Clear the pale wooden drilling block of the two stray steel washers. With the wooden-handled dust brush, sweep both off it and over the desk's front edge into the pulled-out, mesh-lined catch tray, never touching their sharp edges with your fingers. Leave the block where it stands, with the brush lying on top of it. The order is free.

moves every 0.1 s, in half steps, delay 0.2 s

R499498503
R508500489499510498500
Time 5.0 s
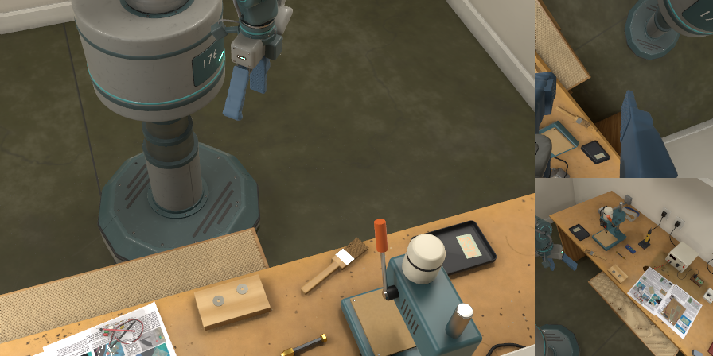C552 R500725480500600500546500589090e465587529

R522506470500524496496
R532510455502534495500
R533512452502538495496
R531512453499538494500
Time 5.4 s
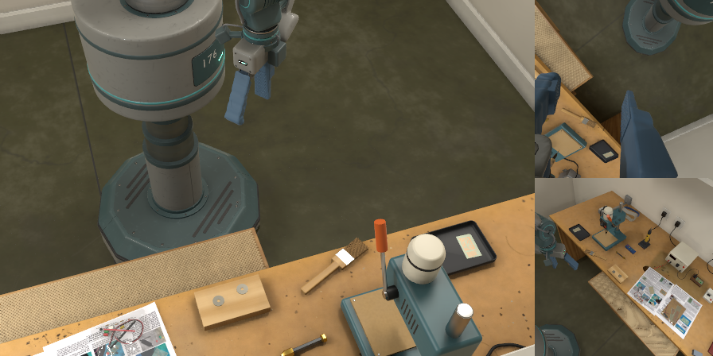C552 R503726476502600500556498583086e466588527

R532512455499538494495
R532514455499538494500
R532518455499538494494
R532520455499538494500
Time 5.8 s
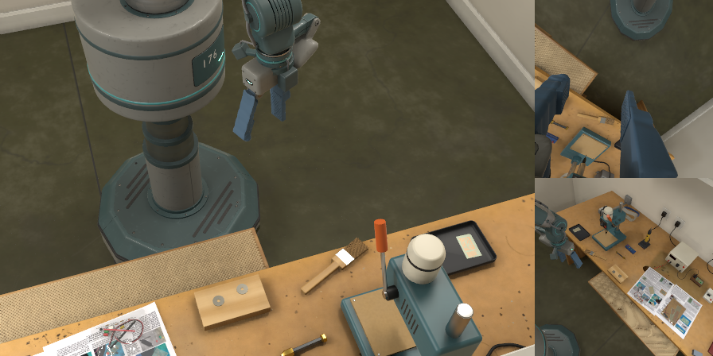C552 R510729465506600500577495563077e471593518

R532520458499536494494
R532520458499536494500
R531522456499538494495
R529524457499538494500
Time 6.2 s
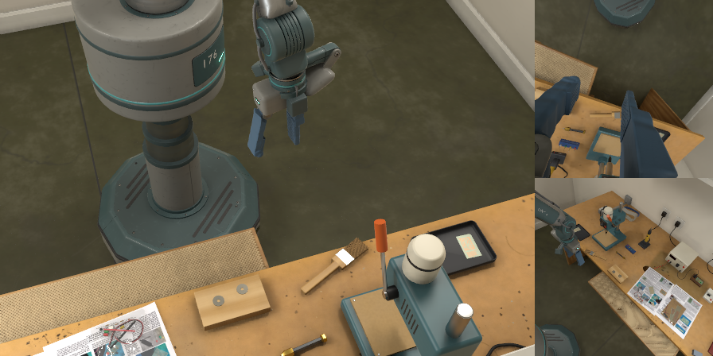C552 R517734455510600498591492540065e476599510

R530526459499536494495
R530526459499536494500
R528528460499538494496
R528530460499538494500
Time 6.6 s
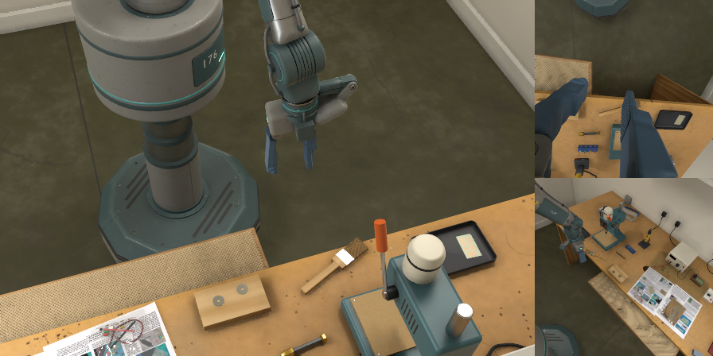C552 R524740445513599495598488513055e480605503

R528532460499536494500
R527532462499536494500
R525534463499538494497
R525536463499538494500
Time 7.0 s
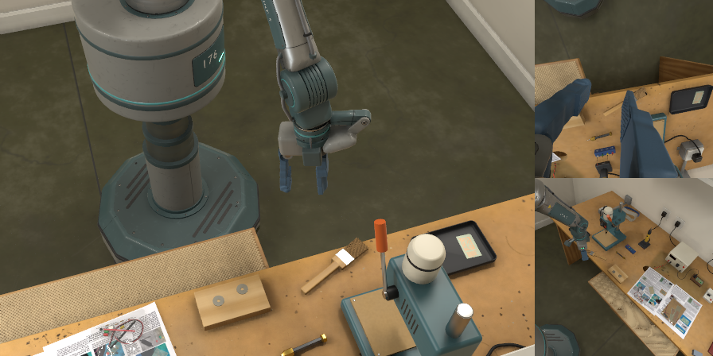C552 R530747436515599492598484485051e485613496

R524538464499538494500
R525538466499536494500
R524540469499536494500
R522542470499538494500
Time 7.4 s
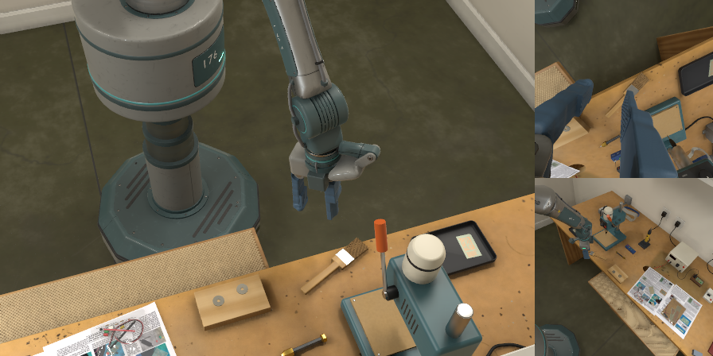C552 R536756427516598488588481458048e489622490

R519542469498538492500
R517538473499532494500
R514530479500526496500
R509518488498518496500
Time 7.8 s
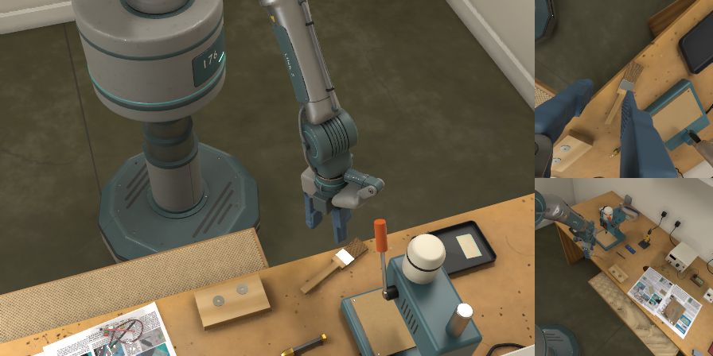C552 R541766420516597484573477435048e493632486

hold
R499498503
hold
hold
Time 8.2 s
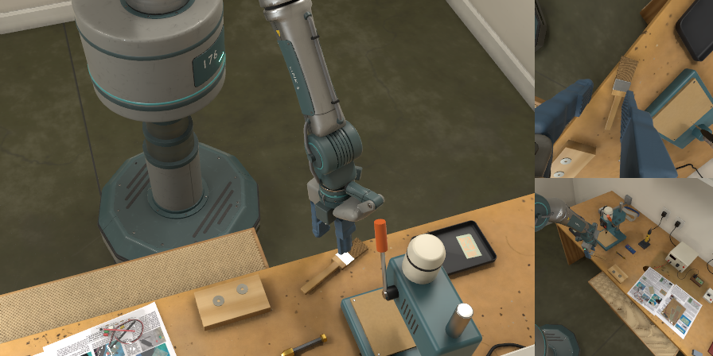C552 R542769417516597482565476428048e495638484

hold
hold
R497494504
hold
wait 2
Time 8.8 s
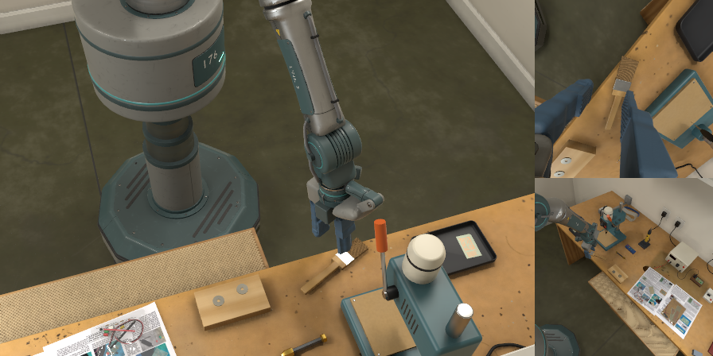C552 R542769418516597482565476428048e495637484

R507506487504502503497
R514516472505502504500
R513530470506502506500
R508534482506502506500
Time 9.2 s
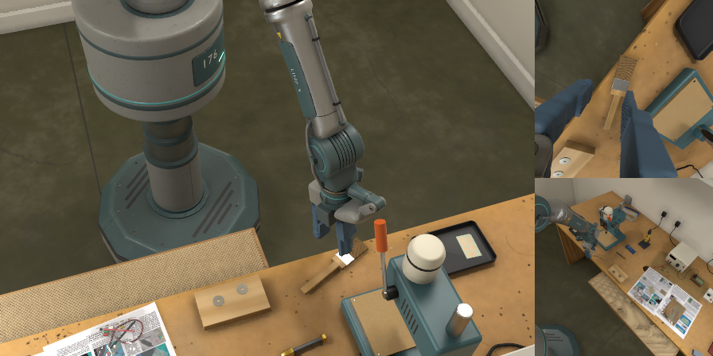C552 R543770416515598484565478427048e496639483

R503532494
R502528499500500500500
R499520503
R499512503
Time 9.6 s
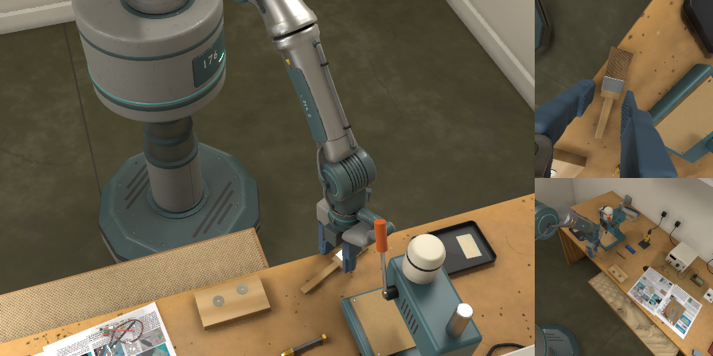C552 R545778412511599487565483426045e498650479

R499504503
hold
hold
R499504503499500498494
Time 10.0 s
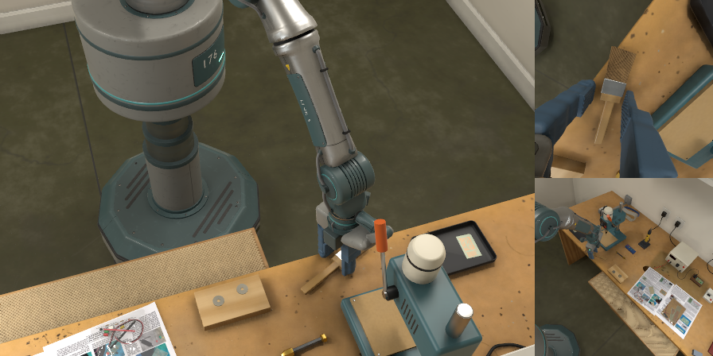C552 R545780412511599487565483426045e498652479

hold
hold
R502502499497500499500
hold
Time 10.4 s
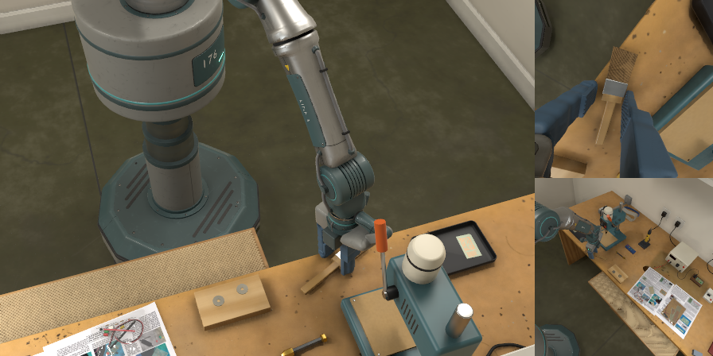C552 R545780412511599488565484426039e498653478

R499502503497500499461
hold
R501500502
hold
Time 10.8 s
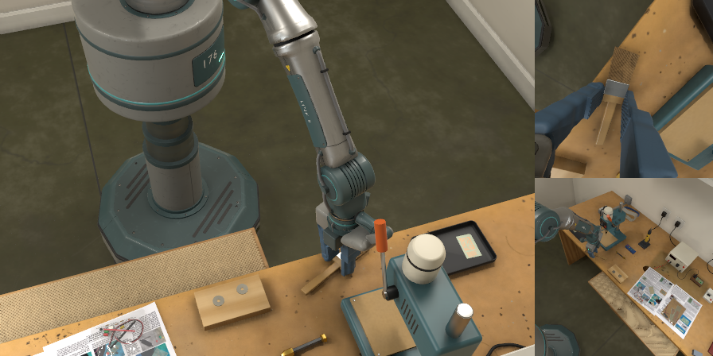C552 R545780412511599487565484426032e498653479

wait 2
R498480508
R493460513497498499500
R489448506489490497500
R485450494479480495500
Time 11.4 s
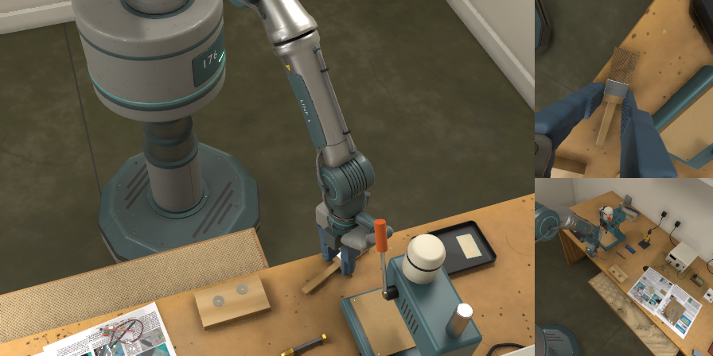C552 R545780412511599487565483426032e498651479

R481456483474476494500
R477460479472476495500
R474466478473476497500
R474468478471476498500
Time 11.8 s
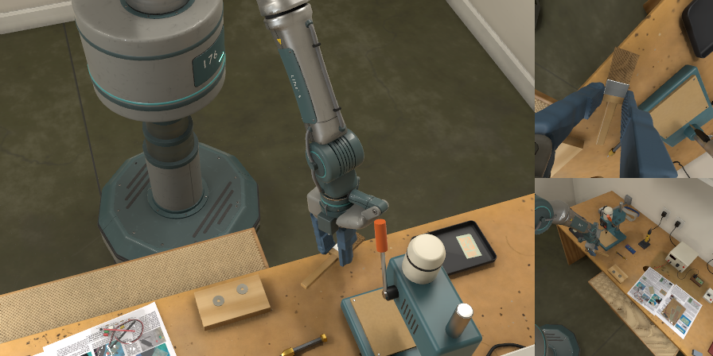C552 R542770411517596476572471437032e495639482

R474470478471478498500
R475472479471478498500
R473474480470478500500
R471476480469478501500
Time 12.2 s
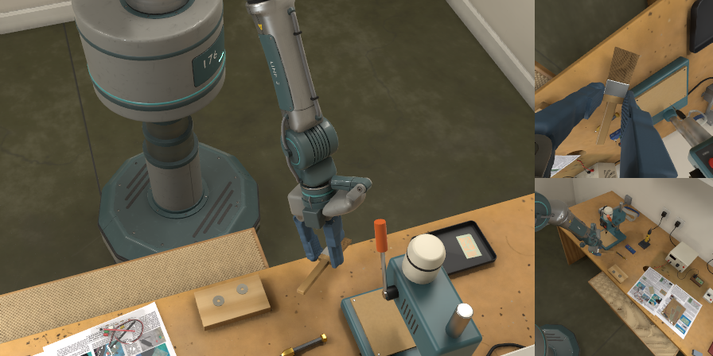C552 R536764405524588460581459458032e490633483

R469474481469480501500
R470476482469482501500
R471478484468482504500
R472482486468482504500
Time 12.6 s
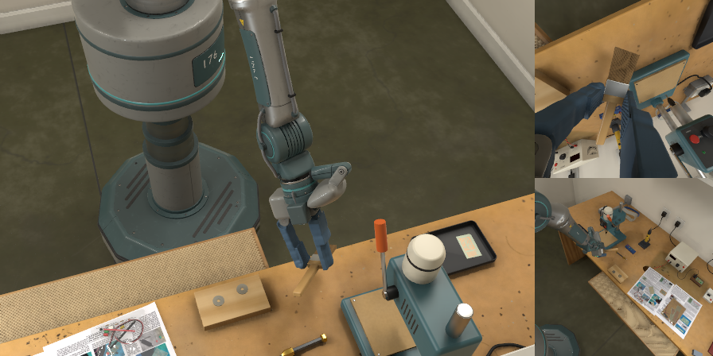C552 R530759401531578445586453482032e485629483

R470484487468482504500
R469484490468484504500
R469484490466486505500
R469486490464486506500
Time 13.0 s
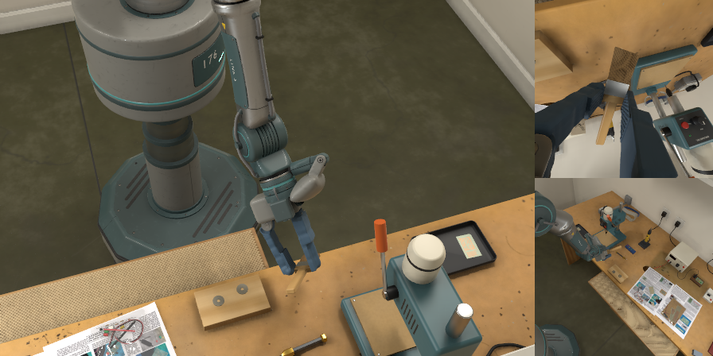C552 R524755397538564433589454506032e481629480

R467490490464486506500
R467492493466488505500
R467492493465490508500
R468496495465490508500
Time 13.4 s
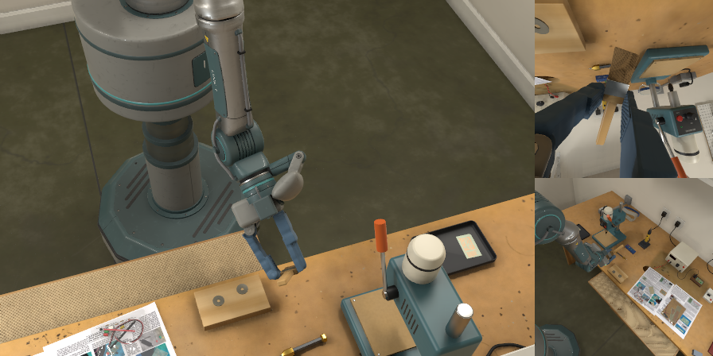C552 R517753394543548423589462526032e477634476

R466498496463492507500
R466502496463494507500
R467504498463496507500
R465506499464498506500
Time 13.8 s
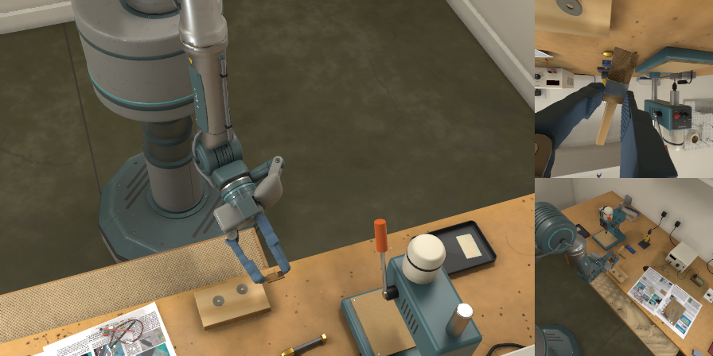C552 R510753393546530417588477541032e473642470

R466510500463498507500
R470512503464498506500
R480506502478500501500
hold
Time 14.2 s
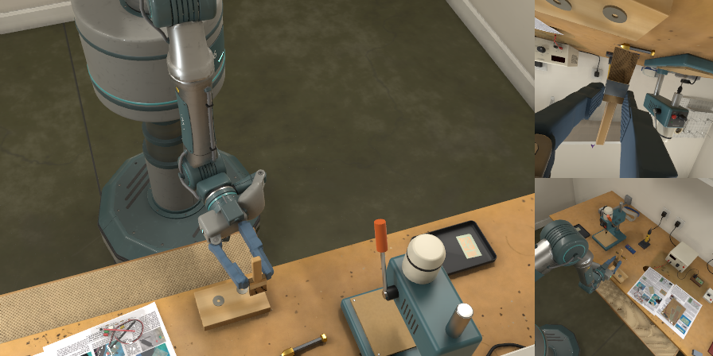C552 R503754392547510413588494547032e469655464

R499496503
hold
R499500503
R494510501498500501500
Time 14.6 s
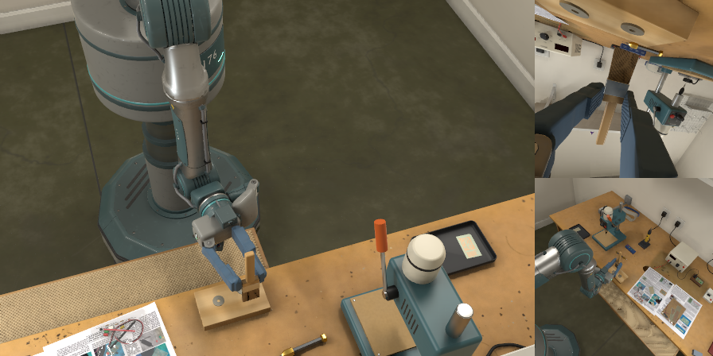C552 R500756392547501412588500547032e467661462

R487520501
R488518502497500499500
R492506507
R490498528
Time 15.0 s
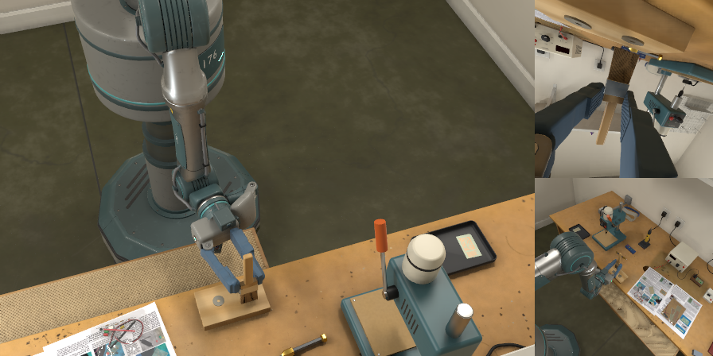C552 R499758392547501412588500547032e466664461

R481496554
R471496589
R462492605
R468474554
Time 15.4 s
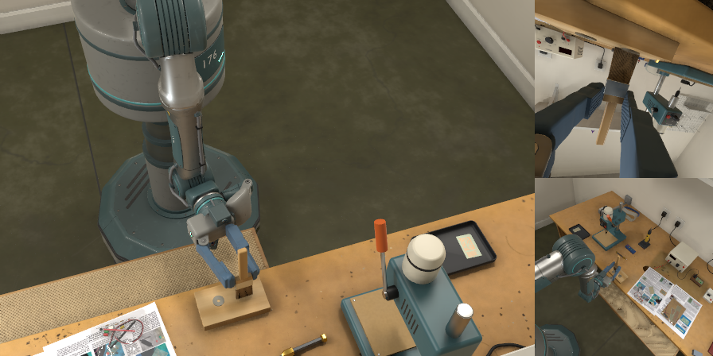C552 R497760397547501412588500547032e465665461

R479460482
R485470431
R486490416
R486506412
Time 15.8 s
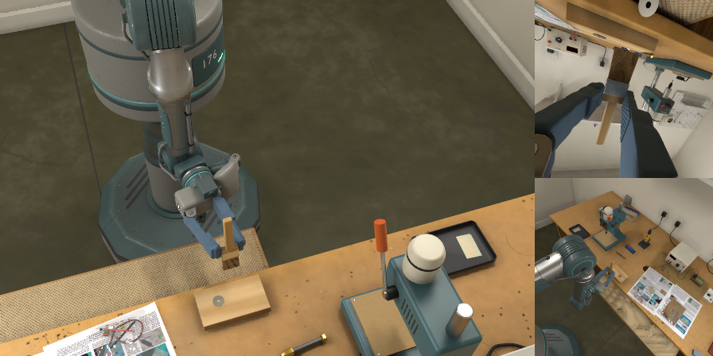C552 R490755407547500412588500547032e461661461

R487514418
R491510450
R497500486
hold
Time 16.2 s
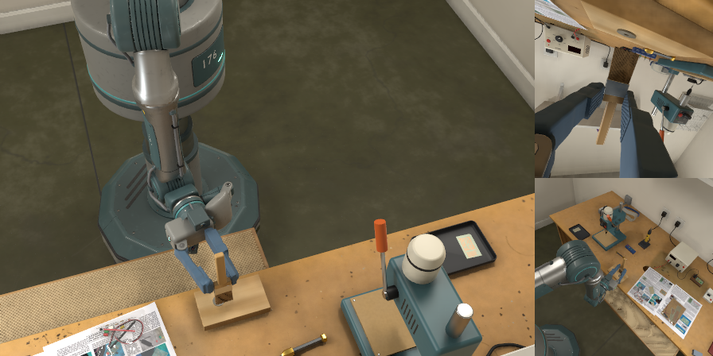C552 R487756388548500412588500548032e455663460

hold
R499506503
R499514503
R497512504
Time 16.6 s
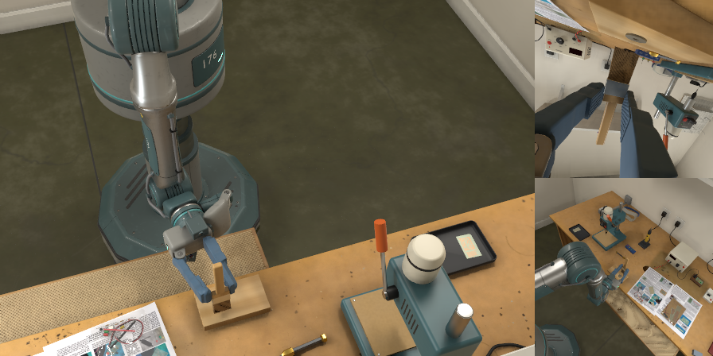C552 R487757386547500412588500547032e455663460

R497504511
R489498534
R479496562
R466496596
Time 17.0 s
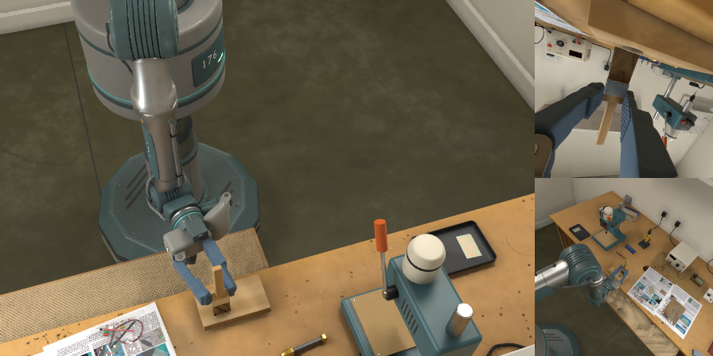C552 R487759387547500412588500547032e455666459

R461494612
R471478584
R487462539
R495470512
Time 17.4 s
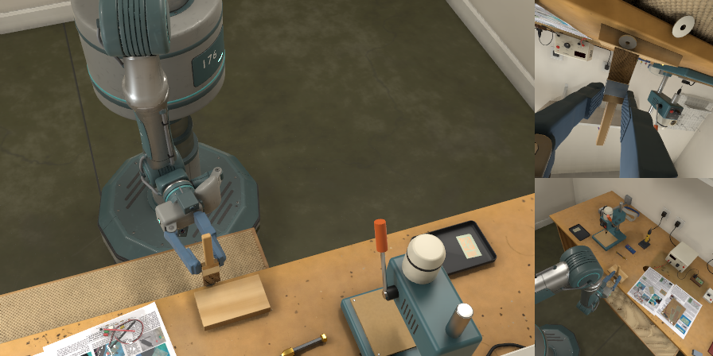C552 R481759405547501412588500547032e451664459

R498488505
hold
hold
R529504507503498501500
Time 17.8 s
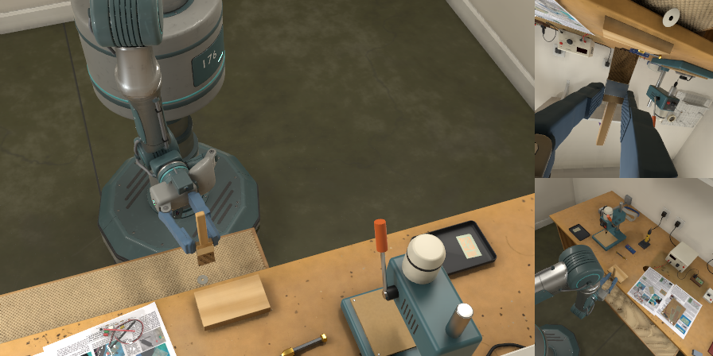C552 R479754410547501412588500547032e449660460

R558516509505498502500
R561536508508498502500
R543550504
R522544499503500501500
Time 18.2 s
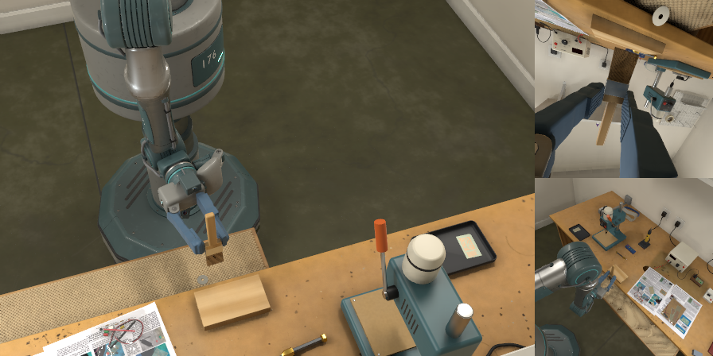C552 R485756411548502413587500548032e455661460

R511528494503500501500
R502516495
R500514500
R499514503
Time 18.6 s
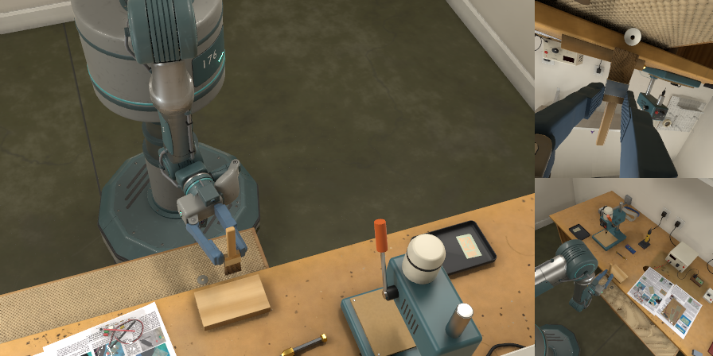C552 R492766410549505413587499549032e462668460

R499512503
R499506503
hold
hold
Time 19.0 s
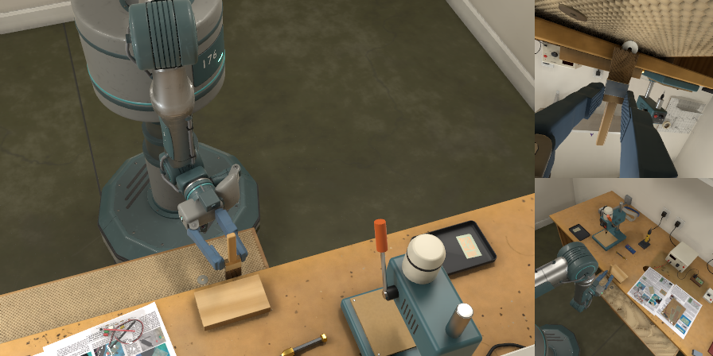C552 R492769410549506413587499549032e462671459

R501484502497500499500
R503474501
R504480500497500499500
R506494499
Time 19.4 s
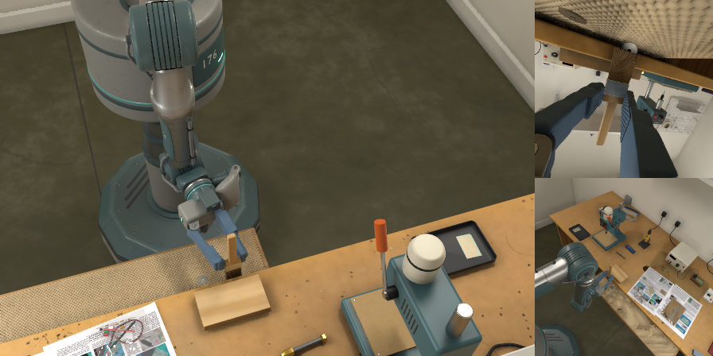C552 R492769410549505413587499549032e462671459

R504504498
R501510502
R497512504
R499510503
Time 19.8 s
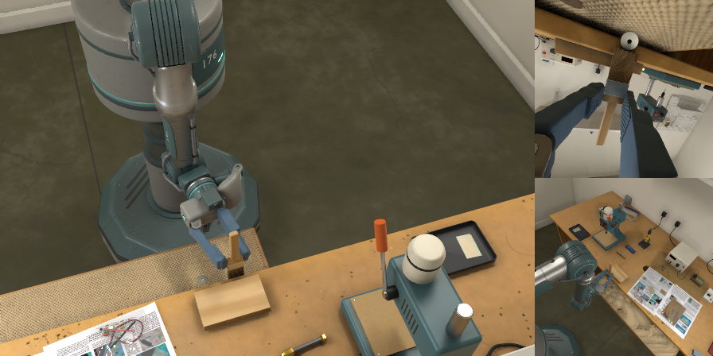C552 R493767409549504413587499549032e463670460

R499506503
R499500503
hold
hold
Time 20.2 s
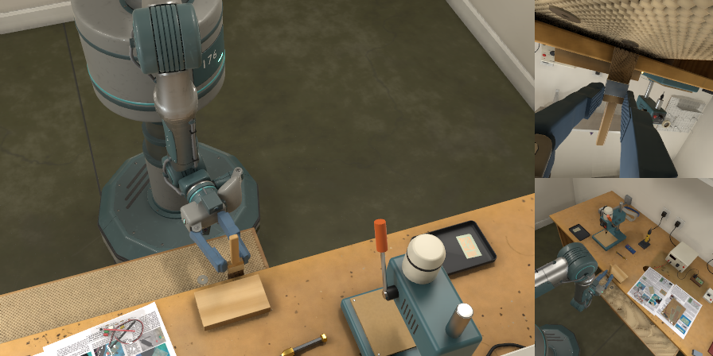C552 R493770409549504413587499549032e463673459

R496468509
R495442512502500499500
R496446500515502499500
R497468486529504495500
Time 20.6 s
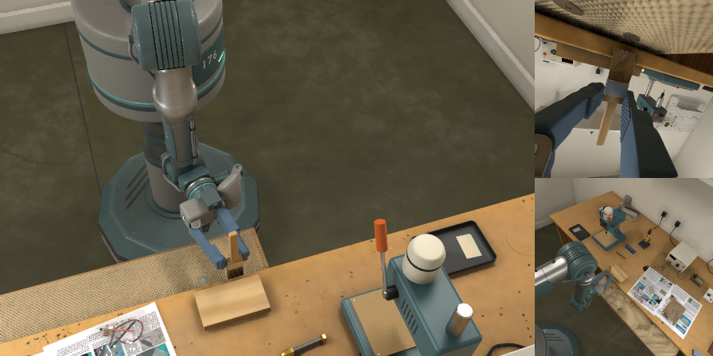C552 R493766410549505413587499549032e463671460

R497478479535506492500
R497480479537510493500
R497482479537512493500
R497482479536512491500
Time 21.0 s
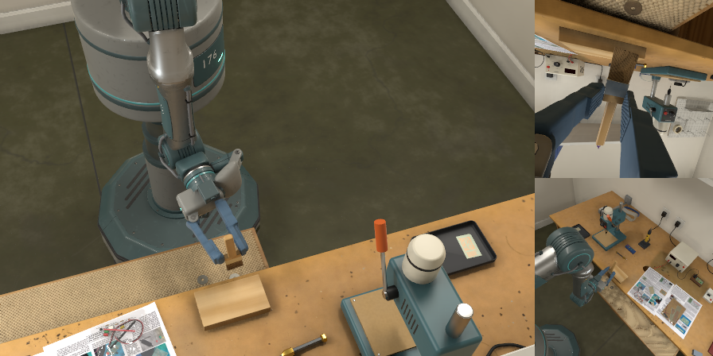C552 R492759407546520414589485544032e462654463

R498486476534514491500
R501488477534516491500
R501490477534518491500
R500492479532518492500
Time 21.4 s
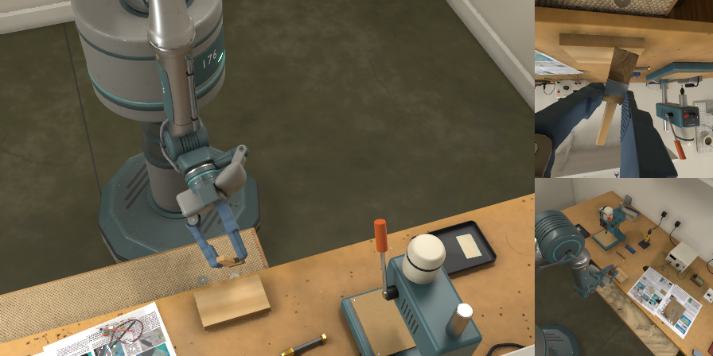C552 R492757402540539417591469529032e463639469

R500496479532520492500
R500498479531520490500
R501500481529522491500
R499502482529522491500
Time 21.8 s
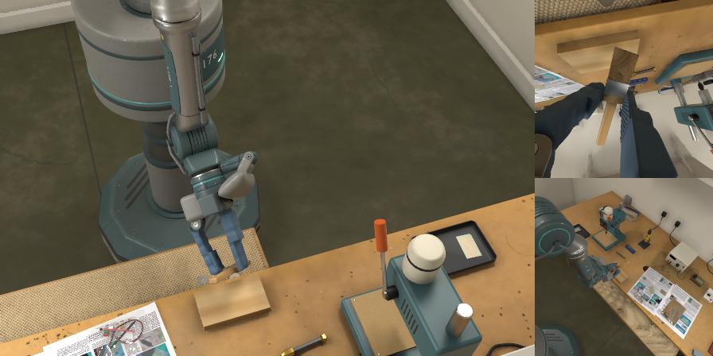C552 R492756396532556424590457507032e464630474

R500504484529524491500
R499506485529524491500
R498508488527524492500
R499510489526526493500
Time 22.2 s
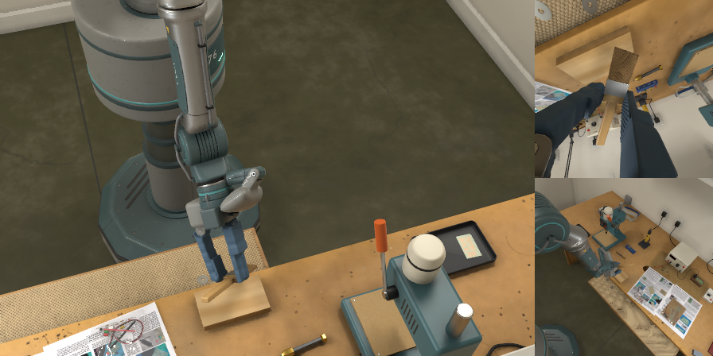C552 R492757392525570433585451481032e466627476

R500512491526526493500
R498512492526526493500
R497512495527528495500
R498514496527528495500
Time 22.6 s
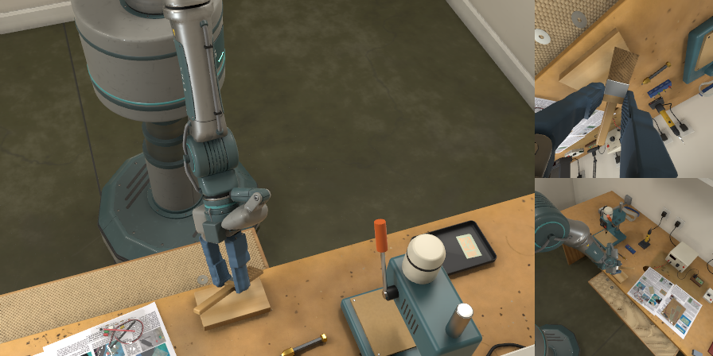C552 R492760389518581444576453456032e467628476

R499516498527528495500
R497516499525528495500
R498516501525528495500
R497518504525528495500
